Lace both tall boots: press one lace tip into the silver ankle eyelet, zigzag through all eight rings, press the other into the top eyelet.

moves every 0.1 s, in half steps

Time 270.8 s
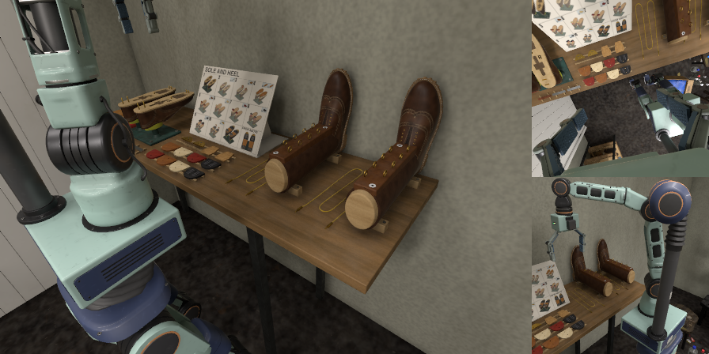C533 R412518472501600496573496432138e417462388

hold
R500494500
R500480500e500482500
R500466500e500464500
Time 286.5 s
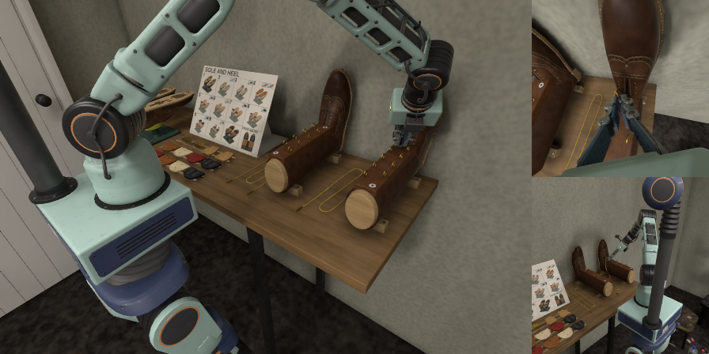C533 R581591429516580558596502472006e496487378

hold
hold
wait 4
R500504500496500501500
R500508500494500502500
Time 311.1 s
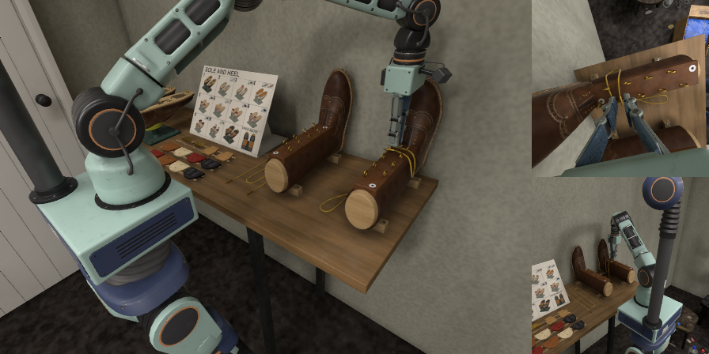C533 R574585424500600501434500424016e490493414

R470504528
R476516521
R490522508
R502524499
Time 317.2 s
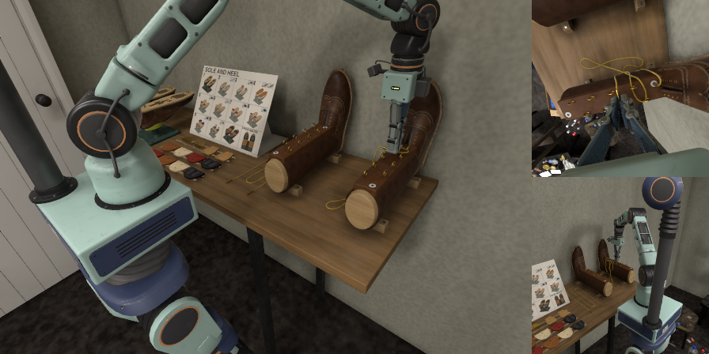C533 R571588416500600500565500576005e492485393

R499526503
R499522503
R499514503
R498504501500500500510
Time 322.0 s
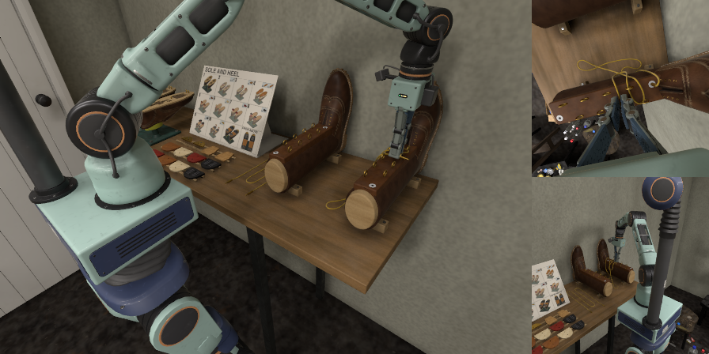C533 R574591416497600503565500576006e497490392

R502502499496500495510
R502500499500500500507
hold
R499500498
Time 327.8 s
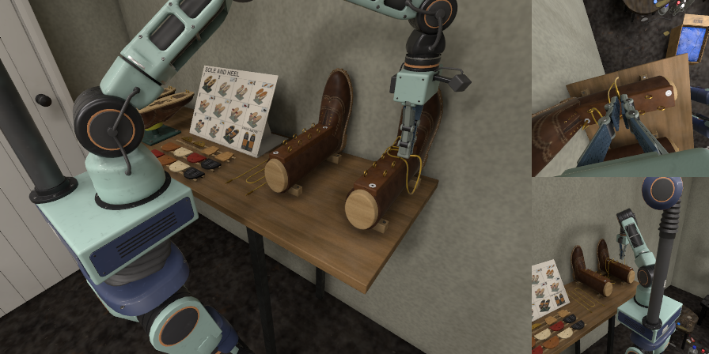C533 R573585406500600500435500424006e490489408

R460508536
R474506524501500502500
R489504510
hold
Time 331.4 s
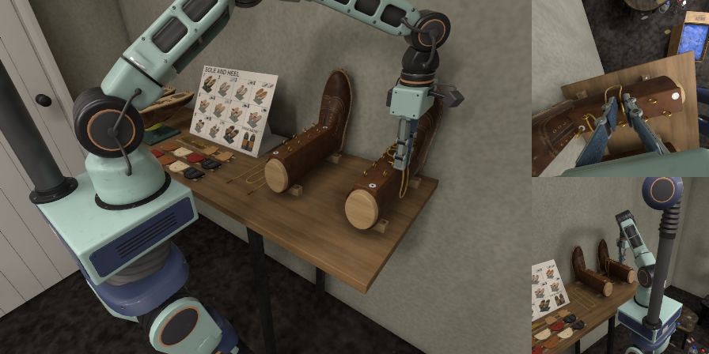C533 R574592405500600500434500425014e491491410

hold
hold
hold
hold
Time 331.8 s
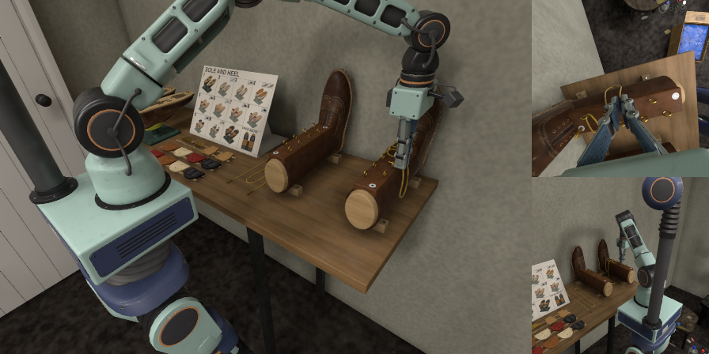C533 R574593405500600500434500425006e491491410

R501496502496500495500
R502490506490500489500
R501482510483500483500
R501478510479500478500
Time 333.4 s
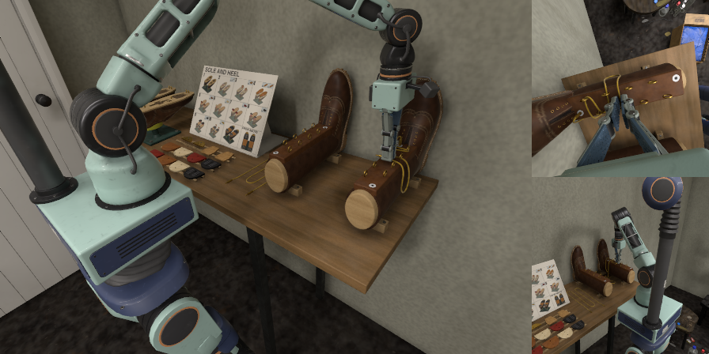C533 R568591413504600497434500425006e484487415

R498502501501500502510
R498500501500500500507
hold
hold
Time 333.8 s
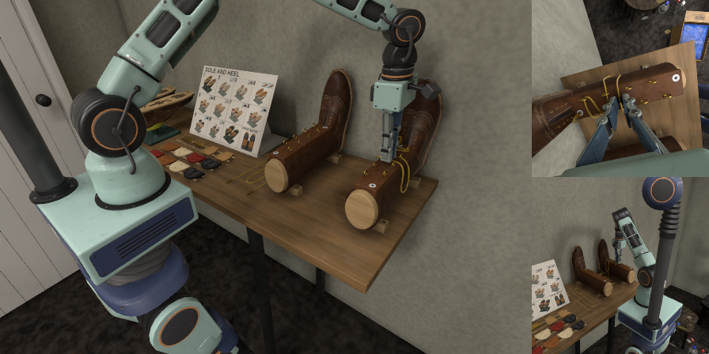C533 R568591413503600498434500425013e484487414

R501492502501500502500
R504474499504500505500
R499464503506500504503
R486470509
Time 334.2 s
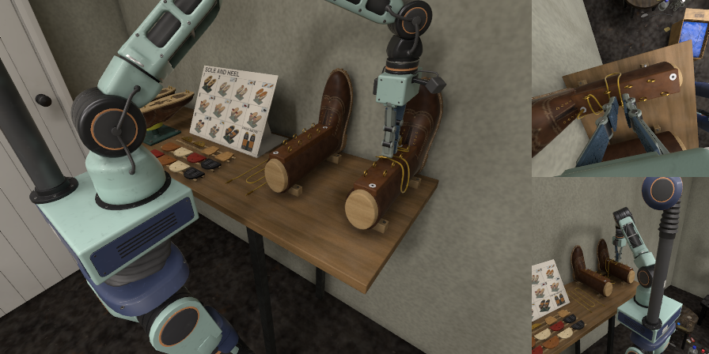C533 R568587413501600500434501425014e485486413

R474488522
R468504528
R476518521
R492526507
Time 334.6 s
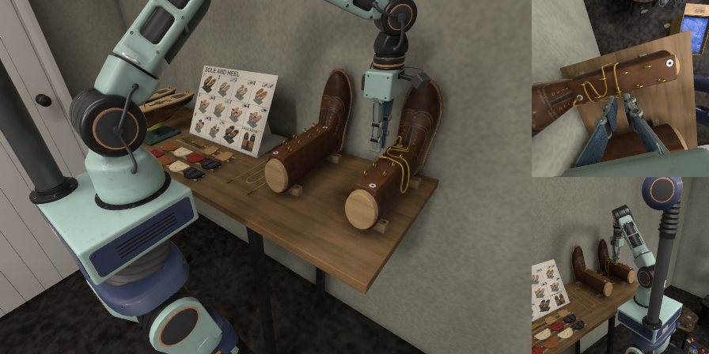C533 R562587418501600500434501425016e480483415

R502528499
R503526497
R502516499
R500508500
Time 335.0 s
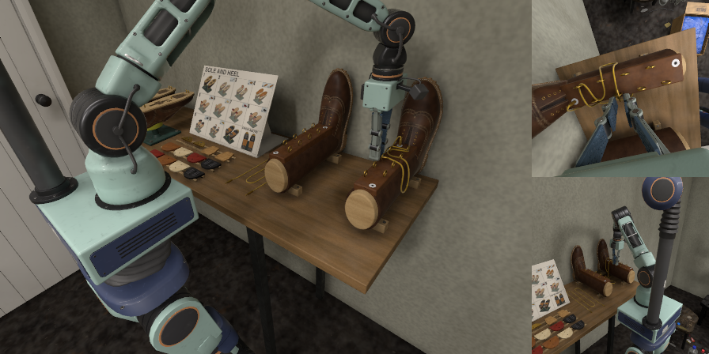C533 R563592418500600500434501425016e482485415

hold
hold
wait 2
R500500500500500500484
hold
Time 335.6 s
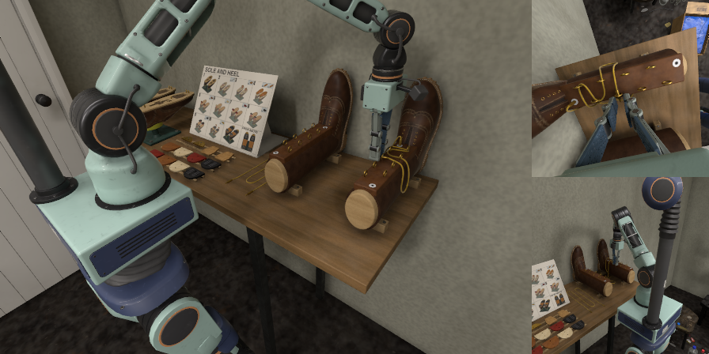C533 R563592418501600500434501425015e482485415

hold
hold
hold
hold
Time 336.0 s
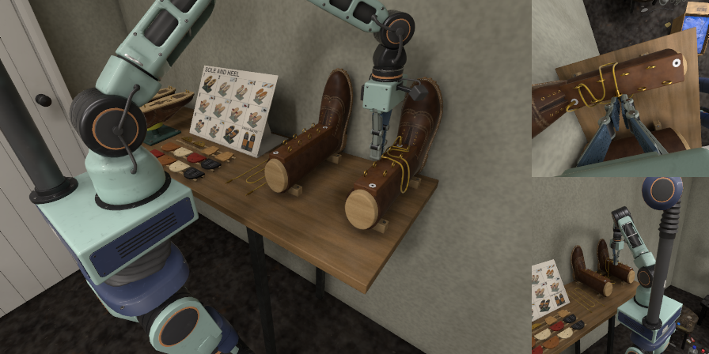C533 R563592418501600500434501425006e482485415

R495498504
R486494514
R474488522500496500500
R462480530498492501500
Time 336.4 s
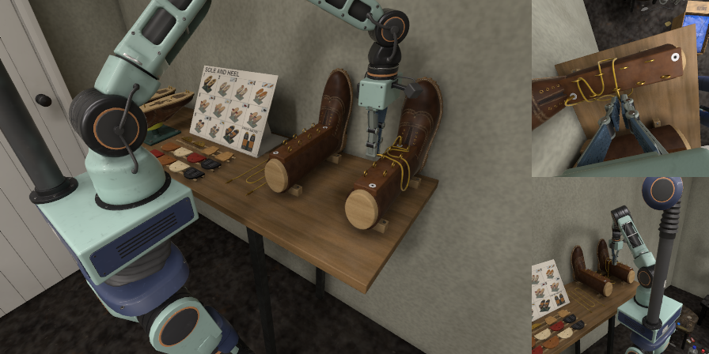C533 R561591420501600500434501425005e479483416

R448466538499480503500
R434448542498462507500
R425434546499446509500
R419426548499440509500
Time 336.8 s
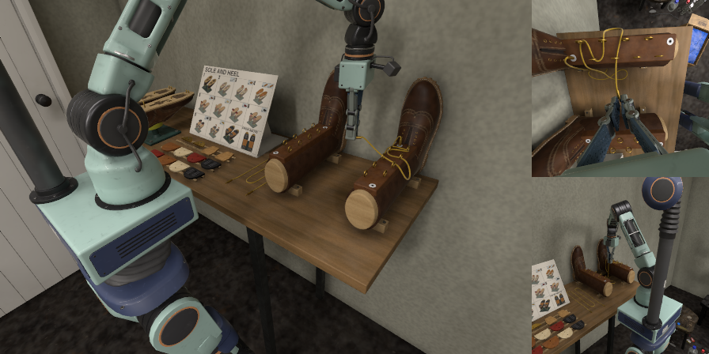C533 R546580429498600499457498410005e468474415

R415422549499436509500e439456483
R414420550499436509500e441462483
R415422549499436509500
R415422549497436510500
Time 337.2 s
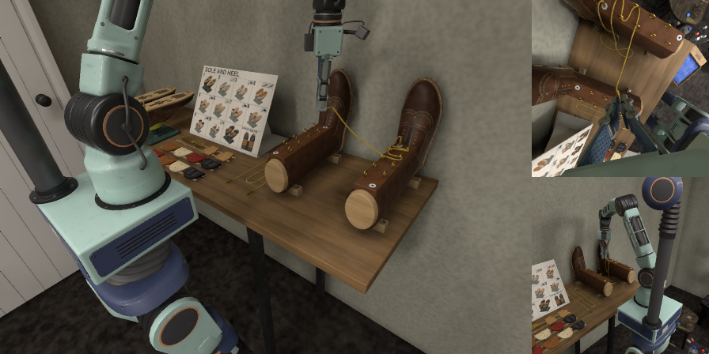C533 R528563440494600497504497400005e455465410

R414420552498436511500
R416422551500436511500
R417424548499438509500
R421426547499440509500
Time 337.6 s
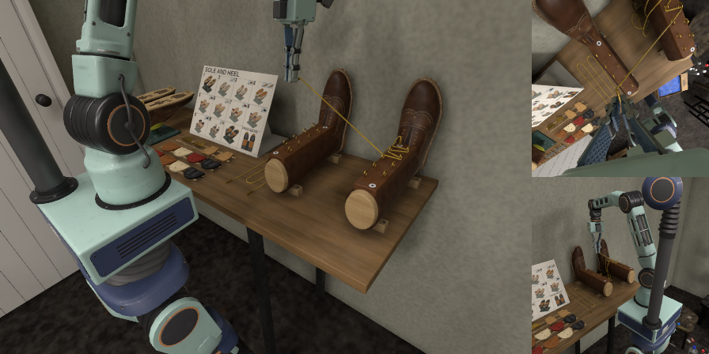C533 R510546451490599491550497414005e446460405

R434438540498450507500
R451454530498462507500
R473476514499470504500
R497498499503474503500
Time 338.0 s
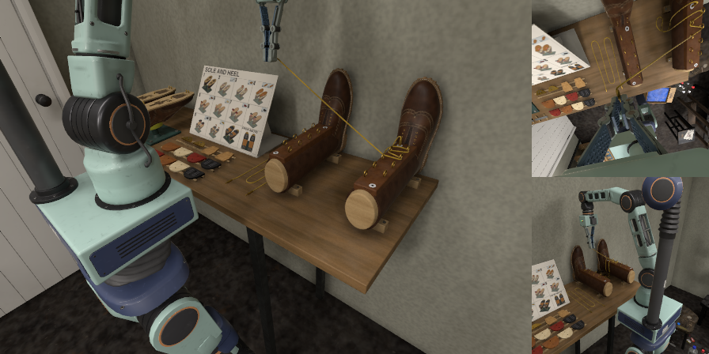C533 R499536457489599487573499432005e443459405

R521520482503472501500
R544538468504462501500
R561556455506450500500
R574566444508440499500
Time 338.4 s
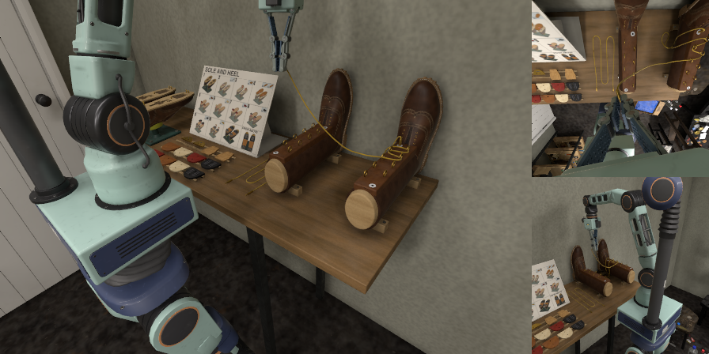C533 R507543451492599488591502458005e446459403

R579572440508434499500
R582574437508432497500
R581572440508432497500
R582572437508430497500
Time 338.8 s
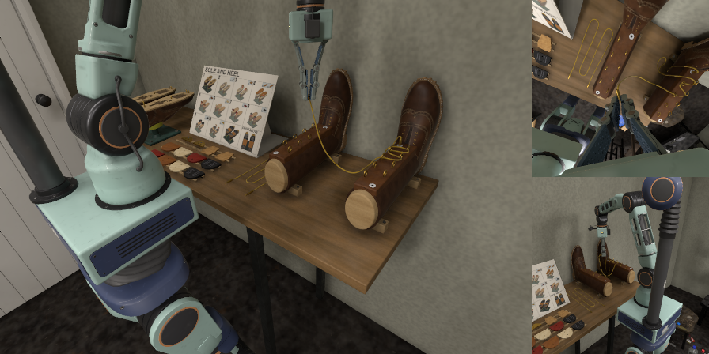C533 R524559438497600491600504508005e454461402

R582572437508430497500
R582574439508430497500
R579570440508434497500
R576564444508436499500
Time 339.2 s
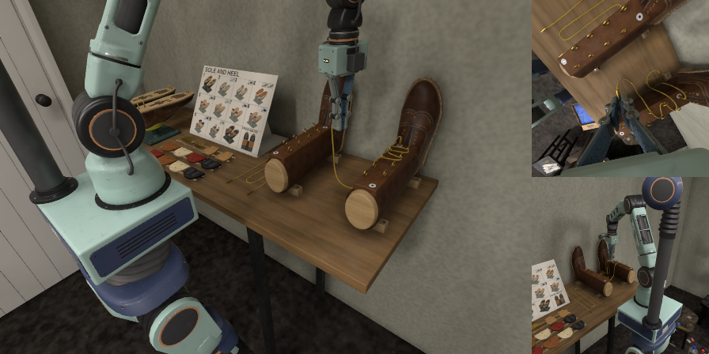C533 R542575424500600497583502556005e467466400

R570552446506448498500
R561538451504470499500
R552522456501488497500
R552514456
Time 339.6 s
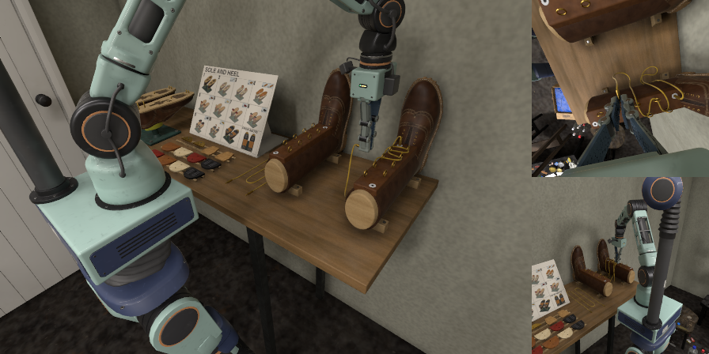C533 R556584413500600500566500575005e479473395

R545510461
R534508469e523518498
R519504483
hold
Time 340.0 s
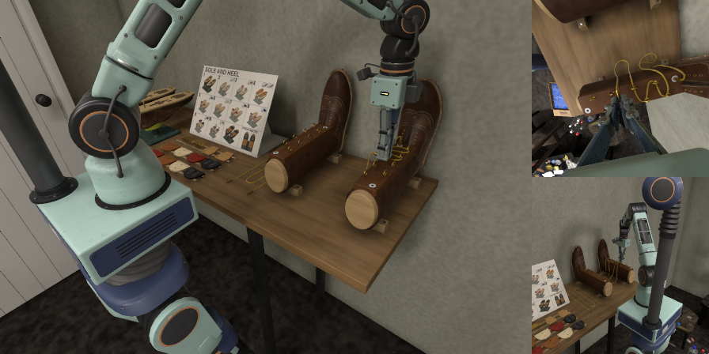C533 R563586407500600500566500576005e484477394

hold
hold
hold
hold
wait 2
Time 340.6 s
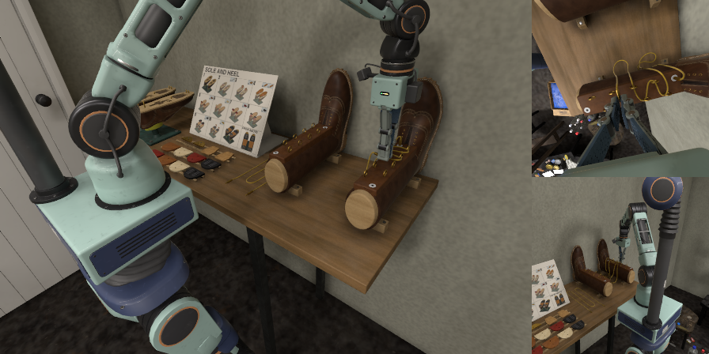C533 R563586407501600500566499575005e484477394

R503510501501500502500
R503520501
R501526502
R499522503
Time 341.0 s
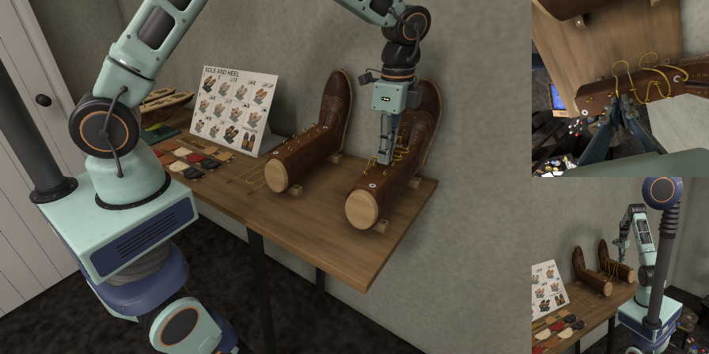C533 R564590407500600500566500575005e486479394

R498512501
R500504500500500500510
R500500500498500501507
R500500500
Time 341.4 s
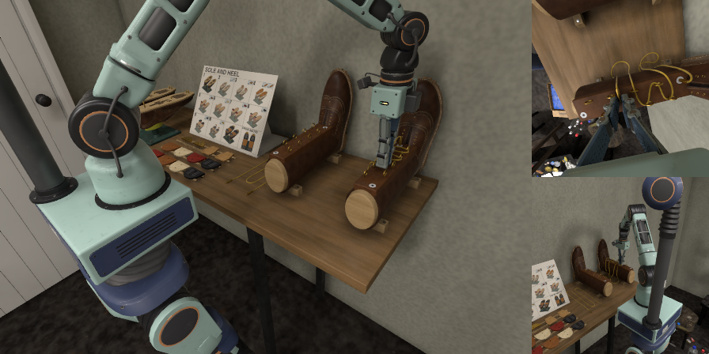C533 R563591407500600500566500575010e487479395

R500500500500500500500
R500498500
R501478497
R502460499500500500503
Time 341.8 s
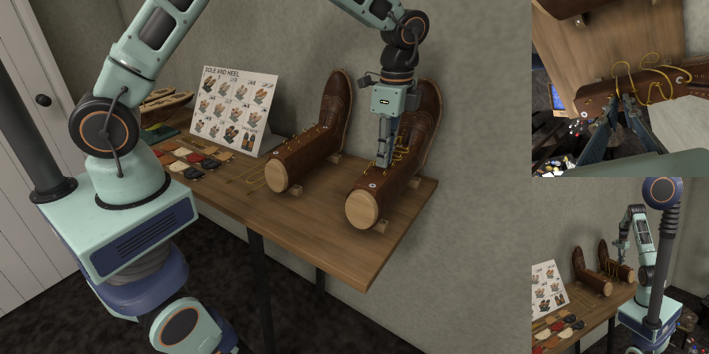C533 R564590407500600500566500575013e486479395

R492462507
R479478518
R468498528
R466512529
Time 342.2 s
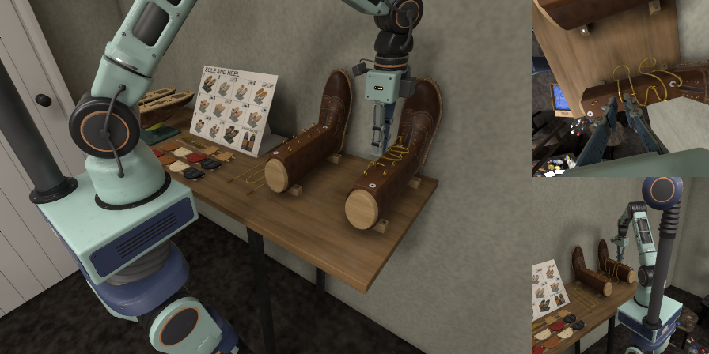C533 R560585410500600500566500575016e482475395

R481526517
R497534503
R505532496
R505524496
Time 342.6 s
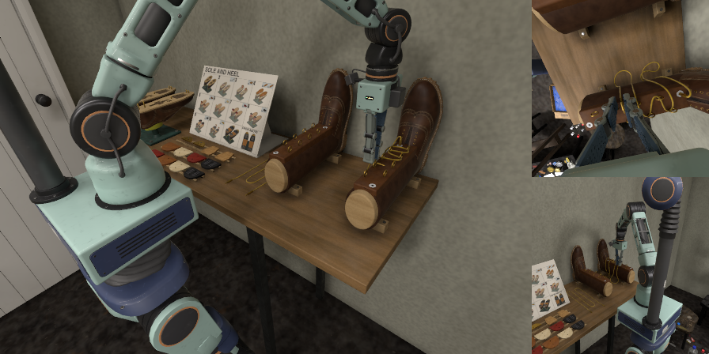C533 R557590412500600500566501575016e483476396

R502512499
hold
hold
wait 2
R500502500500500500484
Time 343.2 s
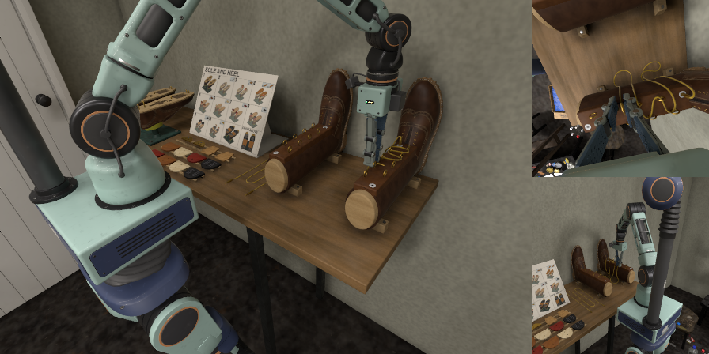C533 R558592412500600500566500575016e483477396

hold
hold
hold
hold
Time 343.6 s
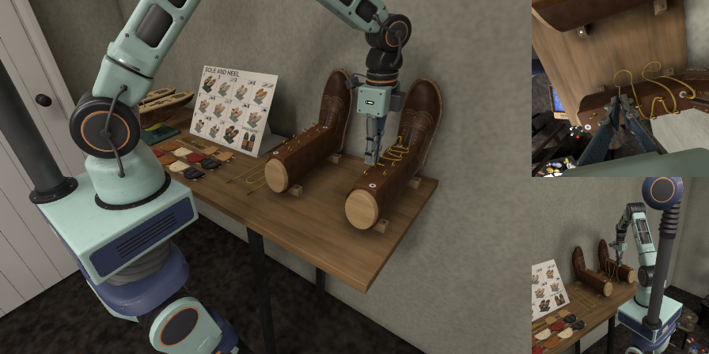C533 R558592412500600500566501575006e483477397

hold
R503496501504500505500
R505490502510500511500
R511484500517500517500
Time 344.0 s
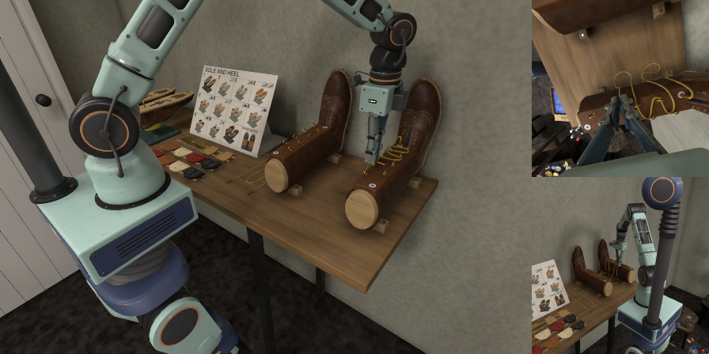C533 R558591412496600503566501575006e485478395

R511480500521500524500
R513482500521500522500
R515490495514500514500
R517498488507500508500
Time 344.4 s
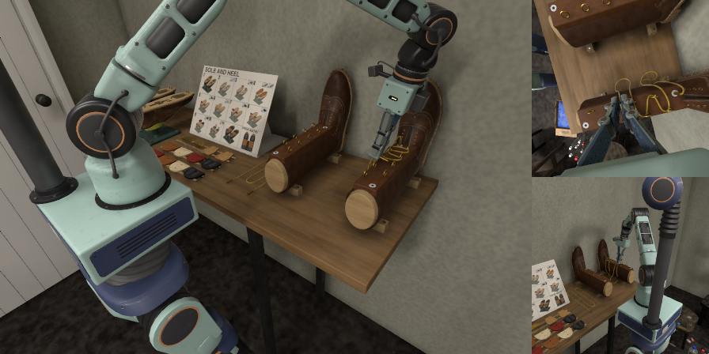C533 R561588412482597515566500575006e494485389

R518504485
R518508485
R516508486499500498500
R514510486493500492500
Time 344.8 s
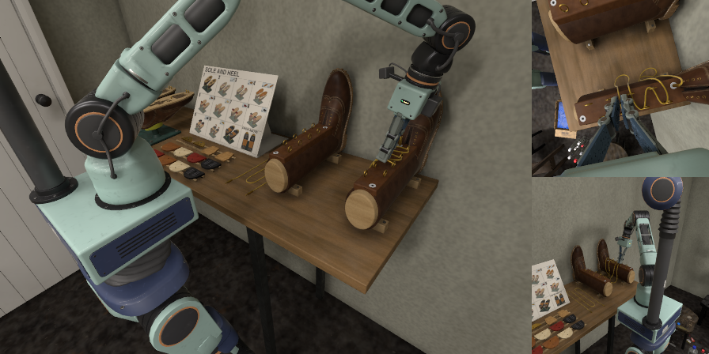C533 R565589409480596517566501575006e497489387

R512508492485500482500
R505506496481500477500
R501504497482500479500
R502504499486500486500
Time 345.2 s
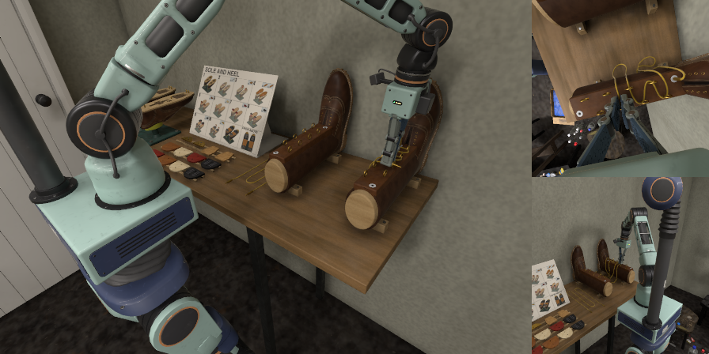C533 R566591407492599507566500575006e491483392

R502502499493500492500
R501500497497500499510
R501500497501500502507
hold
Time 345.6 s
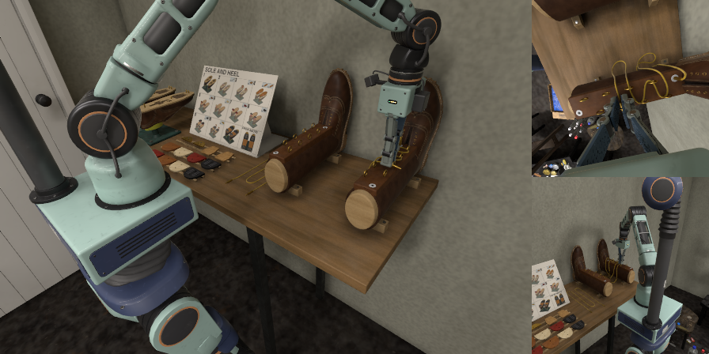C533 R566591407497600502565500576009e490482393

R501502497500500500500
R500492500499500498500
R496476501496500495500
R501466497496500495503
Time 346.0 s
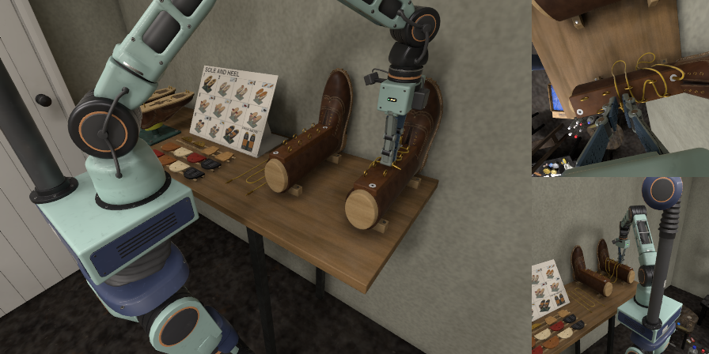C533 R566589407499600501565500576013e488480393

R512470487e498498505
R526488478e513512500
R531506474
R524518479
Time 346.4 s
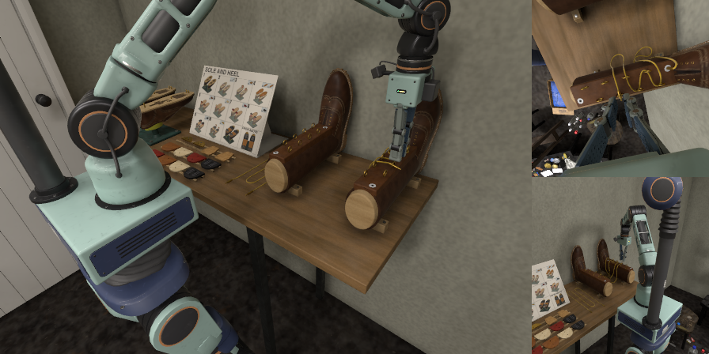C533 R571585404499600500565500576016e490482393

R509526490
R501528502
R497524503
R498516501
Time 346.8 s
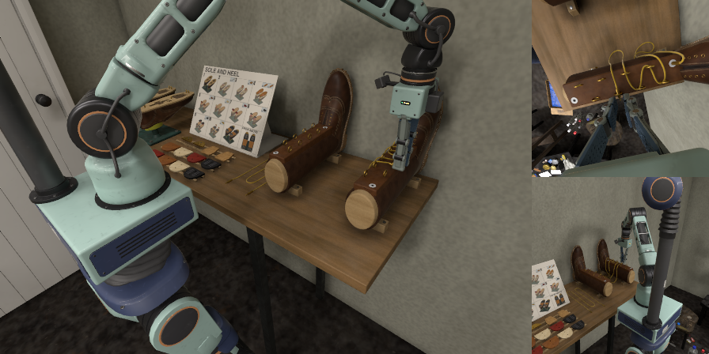C533 R572591403499600500565500576016e492485393

R498506501
hold
hold
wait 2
R500500500500500500484
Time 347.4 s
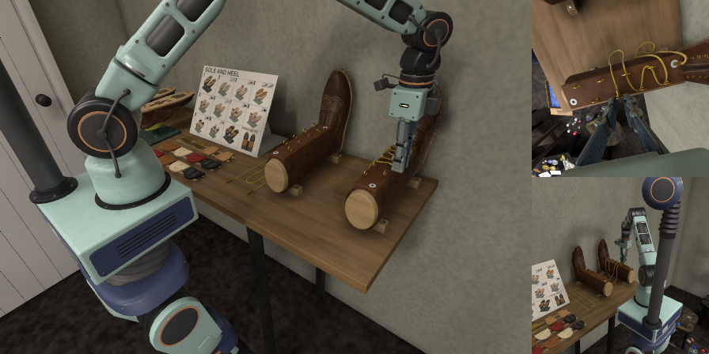C533 R572592403499600500565500576016e492485393

hold
hold
hold
hold
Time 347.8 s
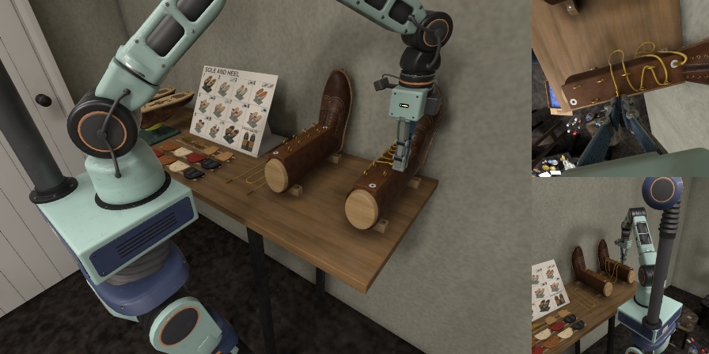C533 R572592403499600500565500576006e492485393

hold
R505500496
R515496488
R524488477500504500500
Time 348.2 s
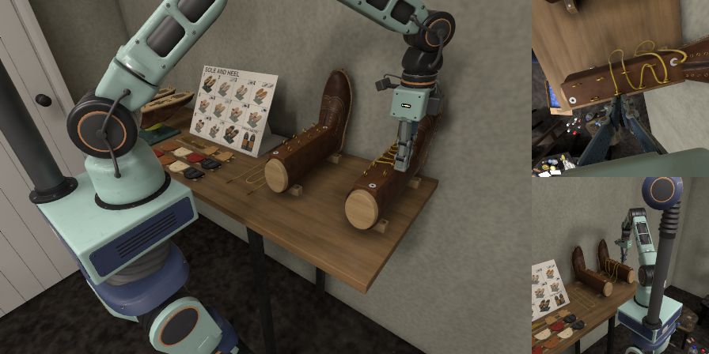C533 R573592402500600500565500576006e493485392

R530482464499508498500
R530468447502522495500
R525452432507544491500
R522438418510562486500
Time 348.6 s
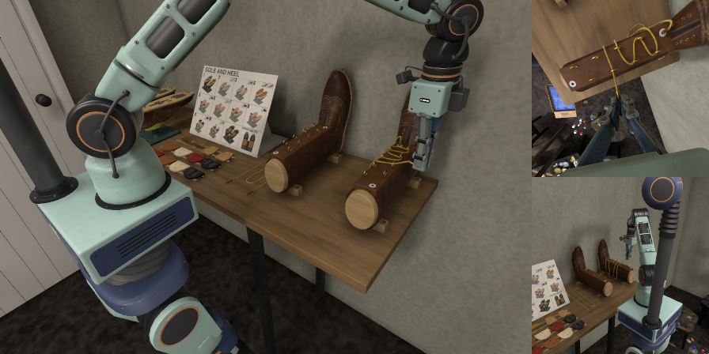C533 R579586393502600501575498567006e494485387

R520430408509572484500
R520428406510572486500
R520428406510572486500
R521426403510574486500
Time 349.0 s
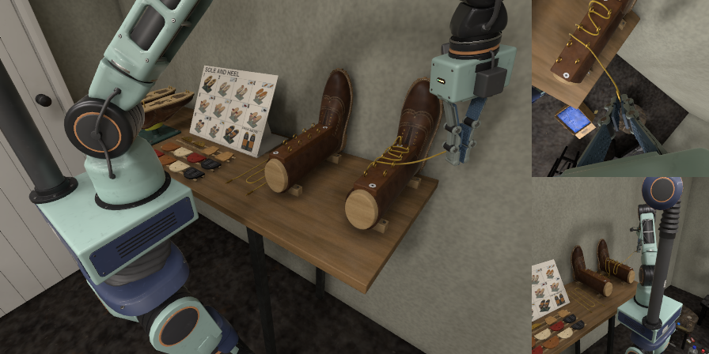C533 R584569370517598504598483511006e488477380

R519426404510574486500
R520428406509572484500
R519432410509570484500
R516442424508560487500e499498496
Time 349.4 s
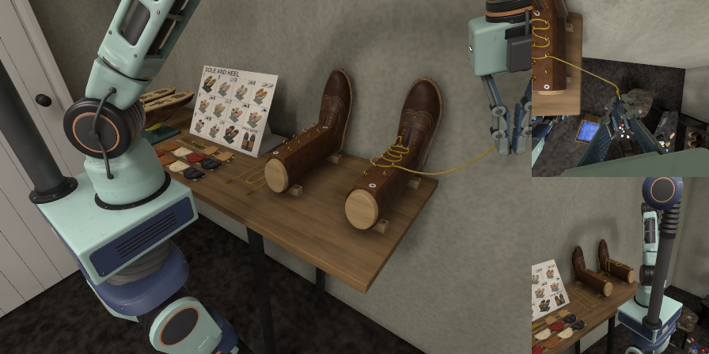C533 R588553350529596499586473457006e484474376

R513454442505546490500
R508474468504536494500
R501494491504528499500
R494516519505532502500
